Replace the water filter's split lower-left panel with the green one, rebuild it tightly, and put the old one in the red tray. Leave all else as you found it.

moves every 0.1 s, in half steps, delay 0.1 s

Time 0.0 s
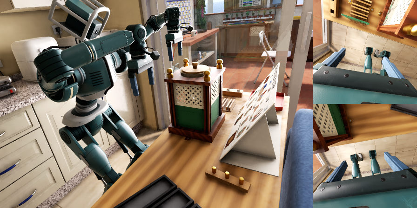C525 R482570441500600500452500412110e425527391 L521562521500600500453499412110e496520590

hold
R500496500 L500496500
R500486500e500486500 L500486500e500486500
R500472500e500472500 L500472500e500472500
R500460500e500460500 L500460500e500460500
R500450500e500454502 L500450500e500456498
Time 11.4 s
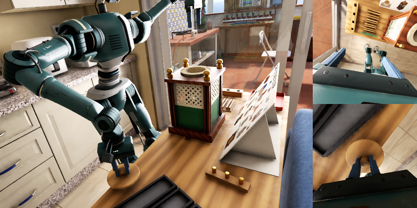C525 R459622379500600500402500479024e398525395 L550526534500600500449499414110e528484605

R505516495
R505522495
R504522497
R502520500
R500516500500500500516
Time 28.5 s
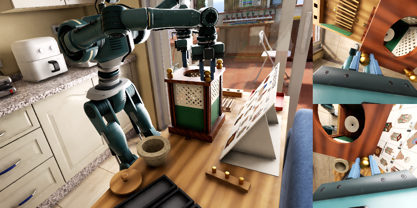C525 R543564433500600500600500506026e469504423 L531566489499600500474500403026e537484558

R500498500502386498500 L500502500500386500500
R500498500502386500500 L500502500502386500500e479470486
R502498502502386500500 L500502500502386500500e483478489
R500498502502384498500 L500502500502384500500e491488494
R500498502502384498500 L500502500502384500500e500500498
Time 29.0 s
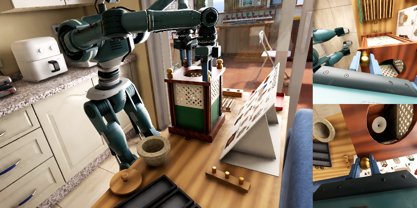C525 R543564433500600500536501593026e469507422 L531565488499600500578500437026e533477556

R500498502502386498500 L500502500502386500500e500500498
R500498502502386500500 L500502500502386500500e500500498
R500498502502384500500 L500502500502386500500e502502498
R500498502502384500500 L500502500502386500500e499500496
R500498502502386500500 L500502500502384500500e502502498
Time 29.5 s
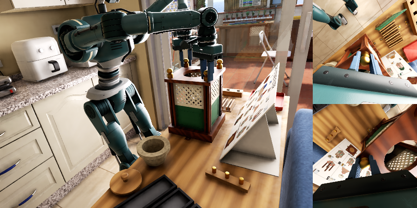C525 R543564433501600499446501584026e469508421 L531565488500600500597500524026e533477556

R500498500502386500500 L500502500502384500500
R500498500502384500500 L500502500500386500500e497498496
R500498500500386500500 L500502500500386500500e500500498
R500498500500386500500 L500502500500386500500e502504500
R500498500500386500500 L500502500500386500500e502504500
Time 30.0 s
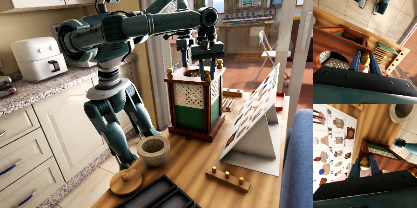C525 R543564433500600500400500496026e469510421 L531565489500600500527500596026e532476555

R500498500500386500500 L500500500500386500500e502504500
R500498500500386500500 L500500500500386500500e504504501
R500498498500386500500 L500500500500386500500
R500498498500392500510 L500502500500394500510
R500498498500430500508 L500502500500432500508
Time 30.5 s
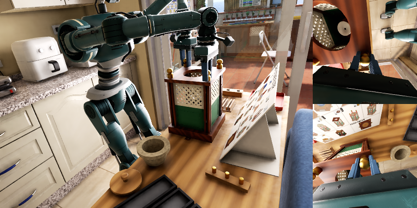C525 R543564433500600500453500412026e469511421 L531565488500600500431500573026e532476555

R500498500 L500500500500474500500
hold
R500500502500508500500 L500498500500508500500
R500500500500546500500 L500498500500546500500
R500502500500588500500 L500500500500588500500
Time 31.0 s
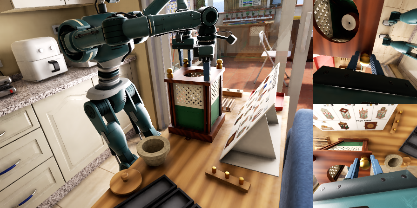C525 R543564433500600500467500406034e469511421 L530565488500600500421500562034e530474554

R500502500500610500500e496490499 L502502500500610500500
R500500500500614500500 L502500500500614500500
R500498500500616500500 L500498500500614500500
R500500500500614500500 L500500500498614500500
R500500500500614500500 L500502500500614502500e516524509
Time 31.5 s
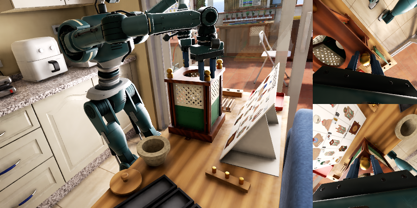C525 R543564433500600500401500487034e469509421 L531565488500600500519500598034e537483558

R500500500500614500500 L500500500500614502500
R500500500500614500500 L500498500500614500500
R500502500500614502500 L500500500498614500500
R500500500500614502500 L500502500500614500500e509520504
R500500500500616500500 L500500500500616500500
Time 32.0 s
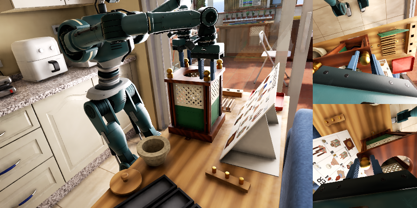C525 R543564433500600500431500572034e469508421 L531565489500600500590500543034e540489559

R500500500498614500500 L500498498500614500500
R500500500498614500500 L500500500500614500500
R500500502500614500500e501486504 L500502500498614500500e507518503
R500500500500616500500 L500500500500616500500
R500500500500614500500 L500498500500614500500
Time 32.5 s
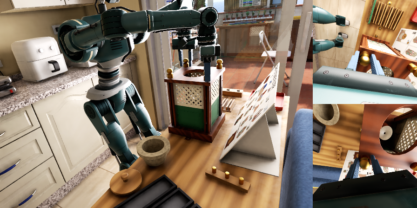C525 R544564433500600500527500596034e469506422 L531566488500600500583500444034e542494560

R500500500500614500500 L500500500500614502500
R500500500500614500500 L500502500500614502500e504512501
R500500500500614502500 L500500500500614500500
R500500500500614502500 L500500500500614500500
R500500500500614502500 L500500500500614500500
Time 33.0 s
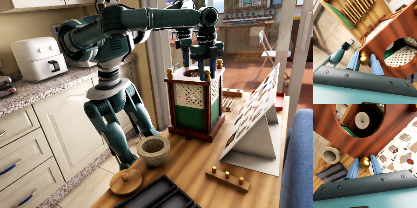C525 R543564433500600500597500526034e469504423 L531565488500600500494500400034e543498561

R500500500498616500500 L500500500500616500500
R500500498498616500500 L500500500498616500500e502510502
R498500500500616500500 L500502500500614500500
R500500500500606500500 L500500500500606500500
R500500500500568502500 L500500500500570500500
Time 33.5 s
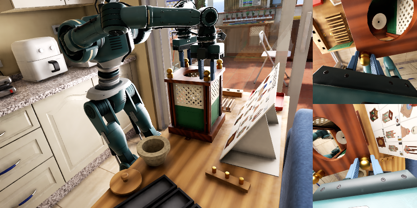C525 R543564433500600500571500430034e469502424 L531566489500600500411500454034e544502561

R500500500500526500500
L500500500
R500500500500500500466 L500500500500500500466
R500500500
hold
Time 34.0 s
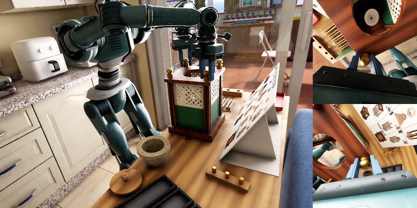C525 R543564433500600500555500417028e469501424 L531566488500600500403500474027e545504561

L500500500
hold
hold
R500500500500454500500 L500500500500454500500
R500500500500408500500 L500500500500406500500e496482499
R500500500500388500500 L500500500500386500500
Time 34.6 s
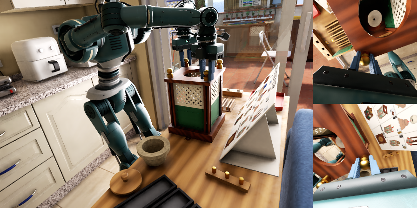C525 R543564433500600500572500431026e469502424 L531566488500600500412500453026e545503561

R500500500500386500500 L500500500500386500500
R500500500502384500500e500504498 L500500500500386500500
R500500500502386500500 L500500500500386500500
R500500500502386498500 L500500500500384500500
R500500500502384498500 L500500500500384500500e493480497
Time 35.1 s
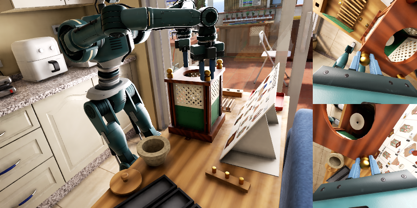C525 R543564433500600500593500536026e469504423 L531565489500600500506500400026e544499561

R502498500502384500500 L500500500500386500500
R502498500502384500500 L500500500500386500500
R500498500502386498500 L500500500500386500500
R500498500502386498500 L500500500500384500500e493480497
R500498500502386500500 L500500500500386500500
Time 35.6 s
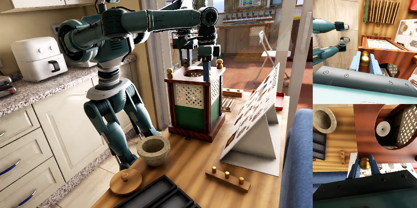C525 R543564433500600499526501597026e469506422 L531565489500600500584500445026e542495561

R500498502502386500500 L500500500500386500500
R500498502502384500500 L500500500500384500500e489476496
R500498500502386500500 L500500500500386500500
R500498500502386500500 L500500500500386500500
R500498500502386500500 L500500500500386500500
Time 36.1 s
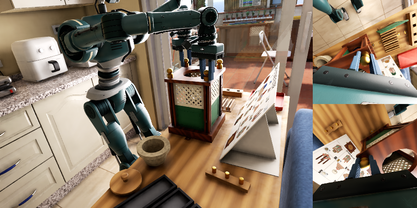C525 R543564433500600499423501564026e469509421 L531565489500600500585500553026e539488559

R500498500502384500500 L500500500500386500500e486472493
R500498500502386500500 L500500500500386500500
R500498500500386500500 L500500500500384500500
R500498500500384500500 L500500500500384500500
R500498500500386500500 L500500500500386500500
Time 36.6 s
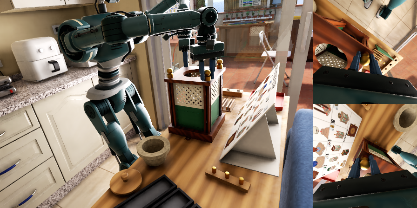C525 R543564433500600500406500465026e469510421 L531565488500600500496500600026e536482557

R500498500500386500500 L500500500500386500500e477468486
R500498500500386500500 L500500500500386500500
R500498500500392500510 L500500500502392500510
R500498500500432500508e500492502 L500502502502432500508
R500498500500472500500 L500500500500474498500
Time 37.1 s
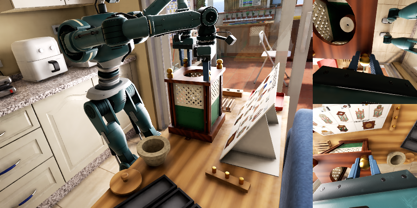C525 R543564433500600500467500406026e469511421 L531565488499600501421499561034e531475554

hold
L500500500500500500500
hold
R500500500500508500500 L500500500500508500500
R500500500500546500500 L500500500500548500500
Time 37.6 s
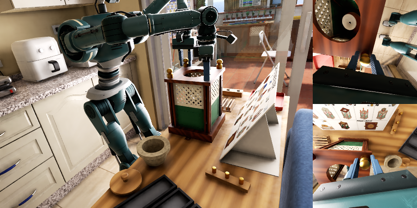C525 R543563433500600500472500404034e469510421 L531565488500600500418500557034e530474554

R500500500500588500500 L500500500500590500500
R500502500500610500500 L500500500500610500500
R500502500500614500500 L500500500500614500500
R500500500500614502500 L500500500500612500500
R500500500500616502500 L500500500500614500500
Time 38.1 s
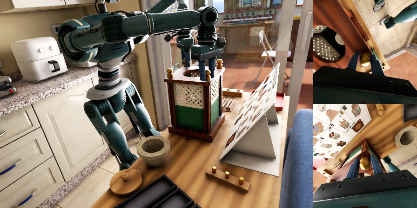C525 R543564433500600500410500456034e469510421 L531565489500600500488500599034e535480557

R500500500500616500500 L500500500500614500500e514524509
R500500500500614500500 L500500500500614502500
R500500500500614500500 L500498500500614502500
R500500500500614500500 L502500500498616500500e511520506
R500500500500614500500 L500500500498614500500
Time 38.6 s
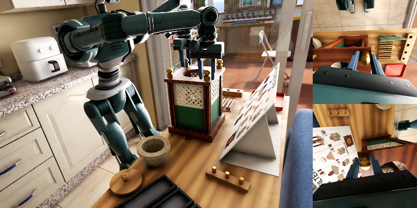C525 R543564433500600500417500556034e469509421 L531565489500600500579500561034e539488559

R500500500500614500500 L500500500500614500500
R500500500500616502500 L500500500500614500500
R500500500500614502500 L500500500500614500500
R500500500498614500500e501486504 L500500500500614500500e507516503
R500500500498614500500 L500500500500616500500
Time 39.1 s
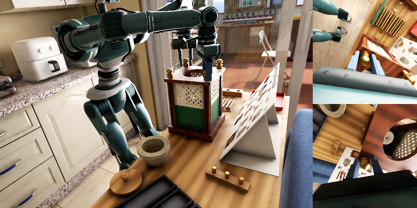C525 R543564433500600500506500600034e469507421 L531565489500600500593500462034e542493560

R500500500500614500500 L500500500500614500500
R500500500500616502500 L500502500500614500500
R500500500500616502500 L500500498500616500500e504514501
R500500502500614500500 L500500500500616500500
R498500500498614500500 L500500500500614500500
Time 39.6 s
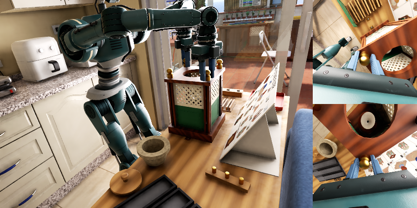C525 R544564433500600500589500545034e469505422 L531565488500600500514500401034e543498561

R500500498498614500500 L500500500500614502500e504516501
R500500500500616500500 L500500500500614500500
R500500500500614500500e501486506 L500500500500614500500
R500500500500614502500 L500500500500614500500
R500500500500606502500 L500500500500606500500e502508500
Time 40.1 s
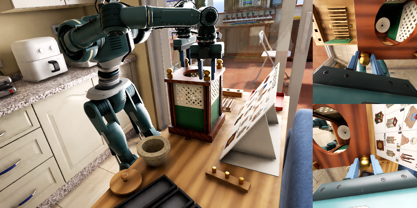C525 R543564433500600500578500437034e469502424 L531565488500600500416500446034e545503561

R500500500500568500500 L500502500500568500500
R500500500500526500500 L500500500
L500500500500504500500
R500500500500500500466 L500500500500500500466
hold
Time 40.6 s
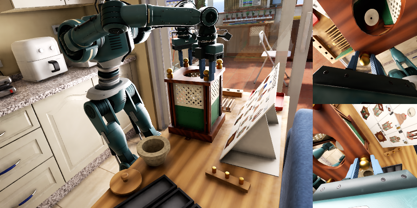C525 R543564433500600500555500417034e469501424 L530565488500600500403500474033e545504561

hold
hold
R500500500
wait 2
R500500500500454500500 L500500500500454500500
R500500500500408500500 L500500500500408500500
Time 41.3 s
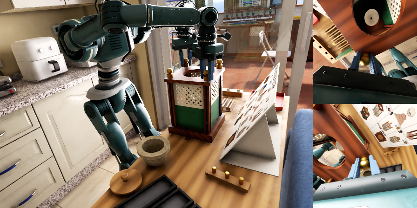C525 R543564433500600500558500418026e469501424 L530565488500600500404500471026e545504561

R500500500500386500500 L500500500500386500500e496484499
R500500500502386500500 L500500500500386500500
R500500500502386500500 L500500500500386500500
R500500500502386500500 L500500500500386500500e496484499
R500500500502384500500 L500500500500384500500
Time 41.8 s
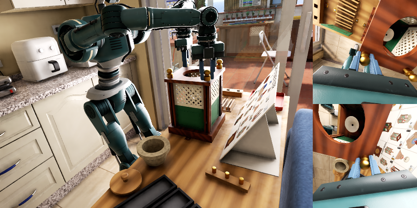C525 R543564433500600500600500506026e469504423 L531565488500600500474500403026e544501561

R500498500502386500500 L500500500500386502500
R500498500502384498500 L500500500500384502500e494482499
R500498500502384498500 L500500500500384500500
R500498500500386500500 L500500500502386500500
R502498500500386500500 L500500500500386500500
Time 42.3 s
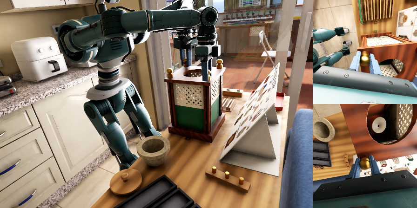C525 R543564433500600500545500589026e469506422 L531565489500600500571500429026e543496561

R500498500502386500500e500500498 L500500500500386500500e491476496
R500498500502384500500 L498500500500384500500
R500498500502384500500 L500500500500384500500
R500498502502386500500 L500500500500386500500
R500498502502386500500 L500500500500386500500
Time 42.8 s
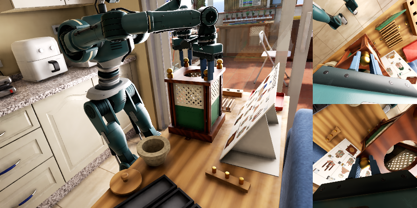C525 R543564433500600499438500578026e469508422 L531565489500600500594500535026e540490560

R500498502502384500500 L500500500500384500500e486474493
R500498500502386500500 L500500500500386500500
R500498500502386500500 L500500500500386500500
R500498500502384500500 L500500500500386500500
R500498500502386500500 L500500500500386500500
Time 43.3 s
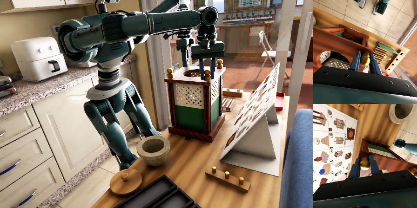C525 R543564433500600500400500496026e469509421 L531565488500600500527500596026e537485558

R500498500502386500500 L500500500500386500500e481470490
R500498500500386500500 L500500500500386500500
R500498500500386500500 L500500500500386500500
R500498500500392500510 L500500500500392500510
R500498500500432500508 L500500500500432500508
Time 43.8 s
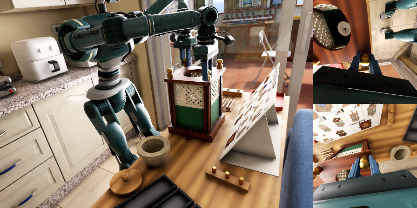C525 R543564433500600500453500412026e469511421 L531565488500600500431500573026e533477556

R500498500500474500500 L500500500500474500500
hold
R500500500500508500500 L500500500500508500500
R500500500500546502500 L500500500500546500500
R500500500500588502500 L500500500500588500500
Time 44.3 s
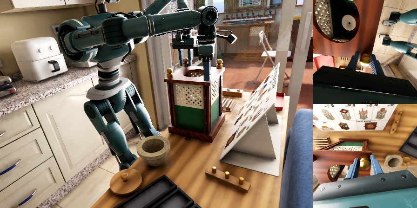C525 R543563433500600500466500406034e469511421 L531565488500600500421500562034e531476555

R500502502500610500500e498490500 L500500500500610500500e519524510
R500502500500614500500 L500500500500614500500
R498500500500614500500 L500500500500614500500
R500500500500614500500 L500500500498614500500
R500500500500614500500 L500500500498614500500
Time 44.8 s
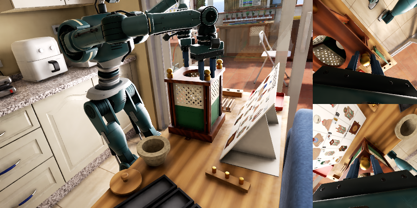C525 R543563433500600500403500476034e469510421 L531565488500600500508500600034e536482557

R500500500500614500500 L500500500500614500500e511522506
R500500500500614500500 L500500500500614500500
R500500500500616502500 L500500500500616500500
R500500500500614502500 L500500500500614500500
R500500500498614500500e501488504 L500500500500614500500e509518502
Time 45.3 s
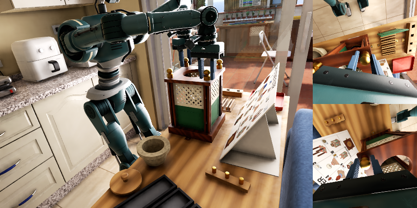C525 R543563433500600500431500572034e469509421 L530565489500600500590500543034e540489560

R500500500498614500500 L500500500500614500500
R500498500500614500500 L500500500500614500500
R500500500500614500500 L500500500500614500500
R500502500500616500500 L500500500500614500500e507516503
R500502500500614500500 L500500500500614500500
